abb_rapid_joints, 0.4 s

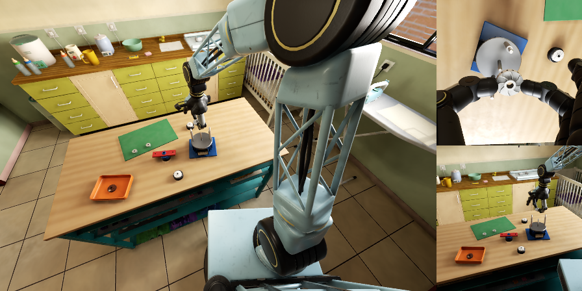R joints -15 18 13 110 -1 45 4, 604 287 223, 8 11 -99, 91 41 12, 30, tips 0 -28 158, 30 95 176, 0 26 160, -30 94 177. Torso joints 521. Camera 14 200 784, 61 -2 -79, -4 -100 0
MoveAbsJ [-15.3,17.8,13.1,110.2,-1.1,45.4,4.0], vmax, fine, tool0;
g_MoveTo 30.5;
Set_thumb [0.0,-27.8,157.6];
Set_index [30.3,94.8,176.2];
Set_middle [0.0,26.0,159.8];
Set_ring [-30.3,94.3,176.7];
Set_torso [520.6];

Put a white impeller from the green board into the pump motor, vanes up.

MoveAbsJ [-14.6,17.2,13.0,111.3,-0.9,45.5,2.8], vmax, fine, tool0;
g_MoveTo 15.6;
Set_thumb [0.0,-25.2,156.2];
Set_index [30.3,95.4,176.3];
Set_middle [0.0,20.5,157.7];
Set_ring [-30.3,95.1,176.2];
